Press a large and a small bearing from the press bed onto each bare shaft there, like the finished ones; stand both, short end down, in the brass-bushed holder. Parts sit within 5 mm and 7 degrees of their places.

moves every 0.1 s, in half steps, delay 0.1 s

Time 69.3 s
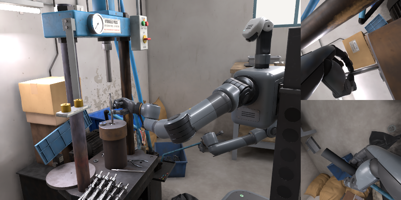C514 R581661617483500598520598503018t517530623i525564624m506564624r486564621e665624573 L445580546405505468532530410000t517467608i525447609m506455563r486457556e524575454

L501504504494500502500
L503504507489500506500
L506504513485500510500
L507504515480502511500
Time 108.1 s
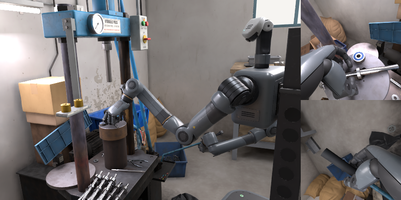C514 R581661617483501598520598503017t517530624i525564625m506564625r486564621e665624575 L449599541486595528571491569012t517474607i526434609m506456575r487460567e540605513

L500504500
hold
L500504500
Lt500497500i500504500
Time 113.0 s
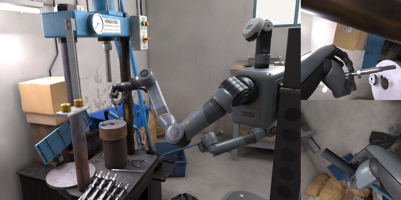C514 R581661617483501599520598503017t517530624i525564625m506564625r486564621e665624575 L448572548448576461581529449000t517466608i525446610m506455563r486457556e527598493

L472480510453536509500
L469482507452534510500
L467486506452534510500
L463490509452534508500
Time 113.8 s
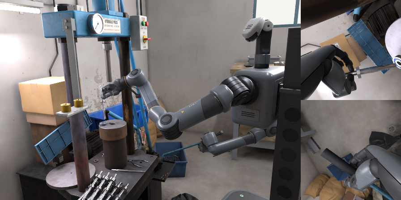C514 R581661617483501598520598503017t517530624i525564625m506564625r486564621e665624575 L432567552418533453541478412000t517466608i525446610m506455563r486457556e517582484

L487514506481512502500
L495512504493506501500
L501508502
L503502500500500500500
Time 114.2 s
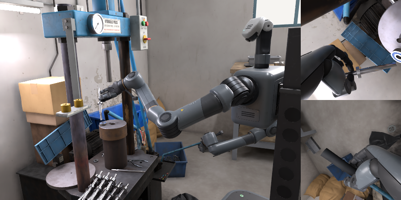C514 R581661617483501598520598503017t517530624i525564625m506564625r486564621e665624575 L430569553415528456536470412000t517466608i525446610m506455563r486457556e517581483

L502498499
L500498500
hold
L503504500500500497500
L503508500500498497500
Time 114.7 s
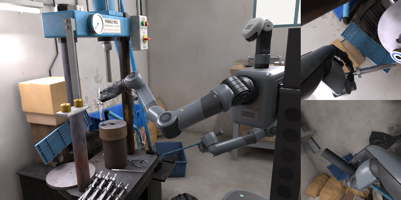C514 R581661617483501599520598503017t517530624i525564625m506564625r486564621e665624575 L430569553415528455536470412000t517466608i525446610m506455563r486457556e517582483

L503510500500496497500
L504512502502498496500
L504510502
L501508502
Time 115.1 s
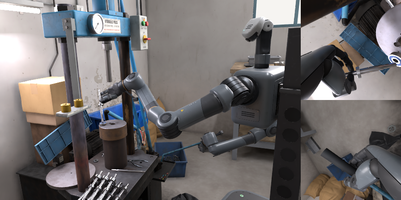C514 R581661617483501599520598503017t517530624i525564625m506564625r486564621e665624575 L431572553417531455537470412000t517466608i525446610m506455563r486457556e517583484

L498506504
L498502507
L499498506504500502500
L502494499512500503500
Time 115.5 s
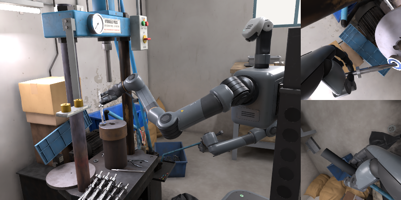C514 R581661617483501598520598503017t517530624i525564625m506564625r486564621e665624575 L431573554417531455537470412000t517466608i525446610m506455563r486457556e517583484

L504494486522500505500
L507492477527500509500
L509490473532500511500
L509490473533500509500
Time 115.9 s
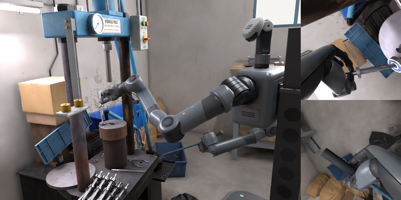C514 R581661617483501599520598503017t517530624i525564625m506564625r486564621e665624575 L431572552415534459538485409000t517466608i525446610m506455563r486457556e520586480

L510492474529500507500e522522460
L508494478523500507500
L503494488512500506500
hold
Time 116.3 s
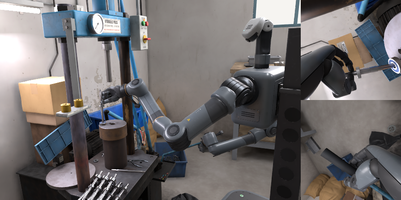C514 R581661617483501598520598503017t517530624i525564625m506564625r486564621e665624575 L433571546413536467538509408000t517466608i525446610m506455563r486457556e525591471

hold
L502500499500500500500
hold
hold
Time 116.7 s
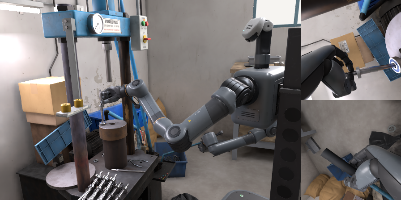C514 R581661617483501599520598503017t517530624i525564625m506564625r486564621e665624575 L433571546412536468538509408000t517466608i525446610m506455563r486457556e525592471

L503498498506500501500t503491495
L505498491510500502500
L507500487514500504500
L507500487516500500500
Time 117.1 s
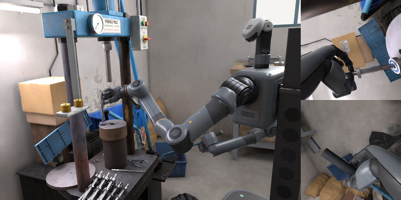C514 R581661617483501599520598503017t517530624i525564625m506564625r486564621e665624575 L434570545412536470537514408000t517466608i525446610m506455563r486457556e527594469

L508498491512498490500
L509500495508498481500
L514498502503498482500
L518498503503498488500
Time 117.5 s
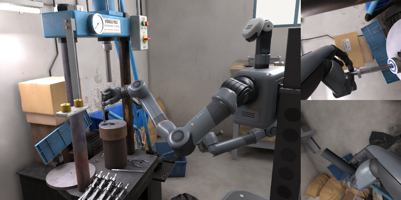C514 R581661617483501598520598503017t517530624i525564625m506564625r486564621e665624575 L435571543415544472539519410000t517466608i525446610m506455563r486457556e528594469

L522496502501500494500
L522496502
L520496502
L515498503
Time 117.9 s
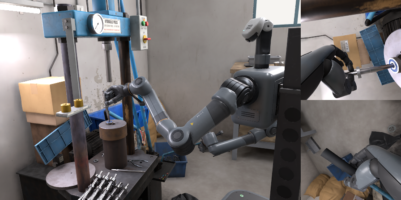C514 R581661617483501599520598503017t517530624i525564625m506564625r486564621e665624575 L440571544417549472541518410000t517466608i525446610m506455563r486457556e528594469

L510498502
hold
hold
hold
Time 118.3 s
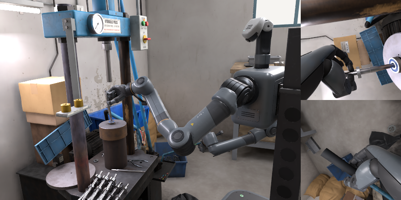C514 R581661617483501599520598503017t517530624i525564625m506564625r486564621e665624575 L442571545417549472541517410000t517466608i525446610m506455563r486457556e528595469

L503500498502500499500
L505500496
L507504497
L506506498
L504508499
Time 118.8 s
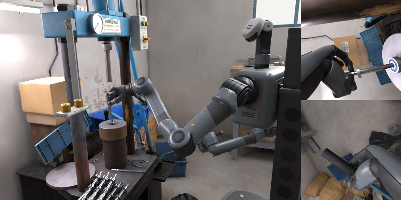C514 R581661617483501599520598503017t517530624i525564625m506564625r486564621e665624575 L442571544418549472541518410000t517466608i525446610m506455563r486457556e528595469

L504508499
L503510500
L503510500
L503510500
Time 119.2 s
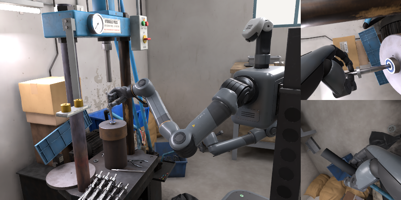C514 R581661617483501599520598503017t517530624i525564625m506564625r486564621e665624575 L443573544417549472541518410000t517466608i525446610m506455563r486457556e530596468

L503508500
hold
L500502500
hold
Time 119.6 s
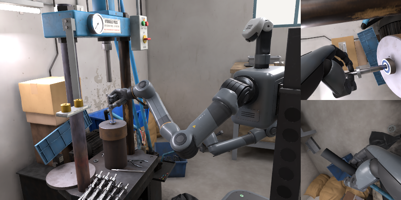C514 R581661617483501598520598503017t517530624i525564625m506564625r486564621e665624575 L443575544418549472541518410000t517466608i525446610m506455563r486457556e530597468

hold
hold
L501500502
L501502502
L500502500
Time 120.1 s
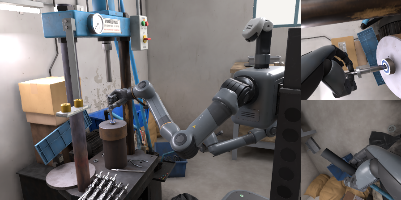C514 R581661617483501598520598503017t517530624i525564625m506564625r486564621e665624575 L443576544418549472541518410000t517466608i525446610m506455563r486457556e530597468

L502504499
hold
L503502500503500500500
L506502498507498505500
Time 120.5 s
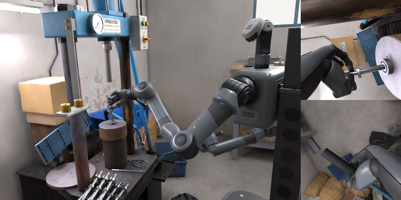C514 R581661617483501598520598503017t517530624i525564625m506564625r486564621e665624575 L443577544417549472541518410000t517466608i525446610m506455563r486457556e531597468

L509502493510498510500
L511500491511498514500
L509498493510498512500
L503498500500500503500
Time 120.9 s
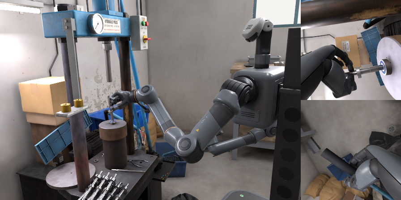C514 R581661617483501598520598503017t517530624i525564625m506564625r486564621e665624575 L445577543414545475540528413000t517466608i525446610m506455563r486457556e535601466

L496498508489502496500
L494498512482502494500
L498500514481502495500
L503498513481502502500
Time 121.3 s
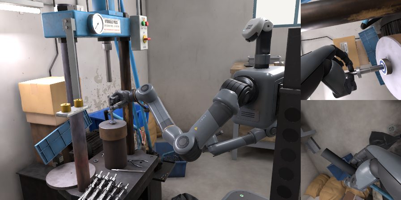C514 R581661617483501598520598503017t517530624i525564625m506564625r486564621e665624575 L444577544415544472540519410000t517466607i525446610m506455563r486457556e533599466

L504500512484502505500
L504500505494500505500
L504500499502500503500
L505498493508500504500
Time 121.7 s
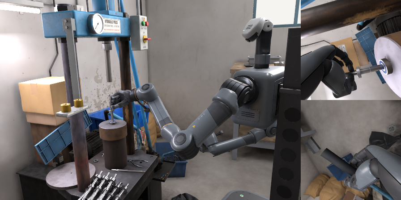C514 R581661617483501599520598503017t517530624i525564625m506564625r486564621e665624575 L445577546413539469539514409000t517466607i525446610m506455563r486457556e531598467

L505498493509500505500
L505498493509500505500
L503498495508500504500
L502498496
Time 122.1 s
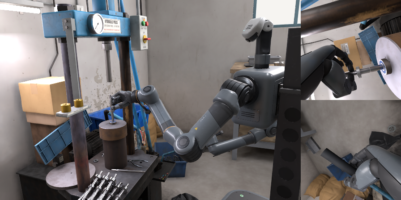C514 R581661617483501598520598503017t517530624i525564625m506564625r486564621e665624575 L446577545412538471538520410000t518466607i525446610m506455563r486457556e534599466

hold
hold
hold
L497498500500500497500
L494498499501500492500
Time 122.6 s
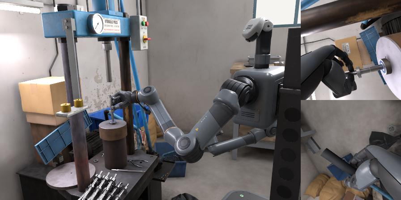C514 R581661617483501598520598503017t517530624i525564625m506564625r486564621e665624575 L446577544412539472538521410000t518466607i525446610m506455563r486457556e534600465

L492498499501498489500
L492498499503498488500
L492498499503500488500
L494500499502500490500
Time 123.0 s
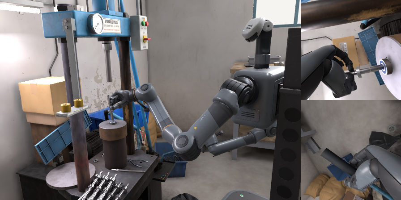C514 R581661617483501598520598503017t517530624i525564625m506564625r486564621e665624575 L444577544416547472541519411000t518466607i525446610m506455563r486457556e532598467

L499500498503500498500
L505500496505500503500
L509500493509500511500
L509500493510500512500
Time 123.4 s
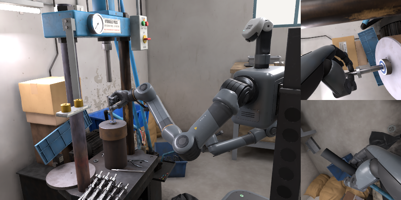C514 R581661617483501599520598503017t517530624i525564625m506564625r486564621e665624575 L444577543415546474540524412000t517466607i525446610m506455563r486457556e534600466

hold
L501500502498500501500
L498500507488500497500
L496500514481500495500
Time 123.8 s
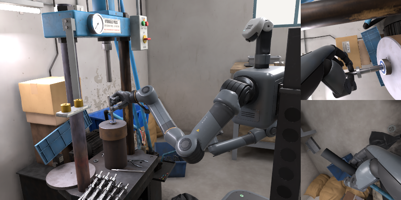C514 R581661617483501598520598503017t517530624i525564625m506564625r486564621e665624575 L445577543414544474540523411000t518466607i525446610m506455563r486457556e534600466

L498500517480500498500
L504500515481502502500
L506500508489502506500
L506500501499500506500
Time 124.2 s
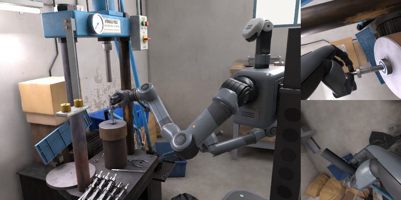C514 R581661617483501599520598503017t517530624i525564625m506564625r486564621e665624575 L445577546414540469539512409000t517466607i525446610m506455563r486457556e531597468

L503500495507500505500
L504500492509500505500
L505500493511500504500
L503500495508500504500
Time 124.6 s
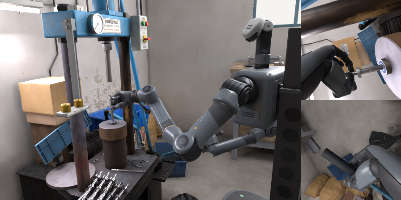C514 R581661617483501599520598503017t517530624i525564625m506564625r486564621e665624575 L446577545412538471538518410000t517466607i525446610m506455563r486457556e533599466

hold
L500500497501500502500
hold
L500500500
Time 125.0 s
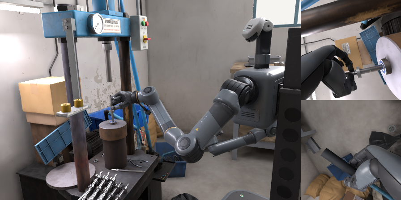C514 R581661617483501598520598503017t517530624i525564625m506564625r486564621e665624575 L446577544412538472538522410000t517466607i525446610m506455563r486457556e535600465

R502504499 Lt502492497
R508522501499500508500 L501500502t502493497i499508494
R514546502497500518500 L501500502t502494497i499507495
R518564503496500524500 L502500503t502495498
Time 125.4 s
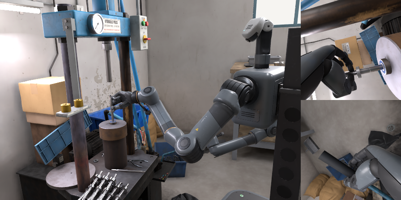C514 R582666617483500599513599502021t516526624i525564625m506564625r486564621e667624575 L446577544412538472538522410000t517466607i525446609m506455563r486457556e535600465

R518576503496500527500 Li499506496
R515570503494500525500t501505499 Lt502495498
R511558504495498519500t501507499 Li500505497
R507538502t501510499 Lt502496499
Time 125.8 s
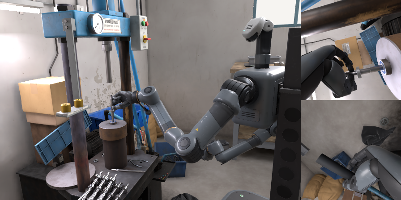C514 R585679618483500598496600499025t516522624i525564625m506564625r486564621e671623577 L446577545412538472538522410000t518467608i525446609m506455563r486457556e535600466

R504518502498500504500t501513498 Lr500500501
Rt502515498 Lm500500501
Rt502517497
Rt503517497
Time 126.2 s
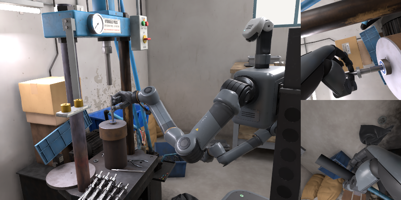C514 R585680618483500598494600499024t516523624i525564625m506564625r486564621e671623577 L446577545412538472538522410000t518467608i525447609m506455564r486457557e535600466

Rt503518497
R504508502t503518497
Rt503518497
Rt502517496
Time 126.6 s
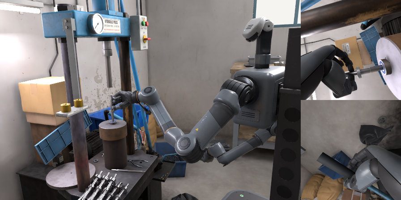C514 R585680618483500598494600499020t517528624i525564625m506564625r486564621e671623577 L446577545412538472538522410000t518467608i525447609m506455564r486457557e535600466

hold
Rt502515496
hold
hold
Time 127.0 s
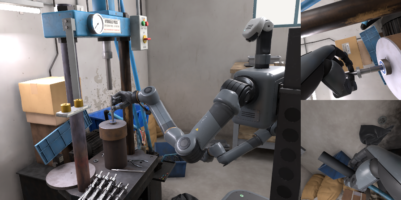C514 R585680618483500598494600498017t517530623i525564625m506564625r486564621e671623577 L446577545412538472538522410000t518467608i525447609m506455564r486457557e535600466

hold
Rt502513497
hold
hold
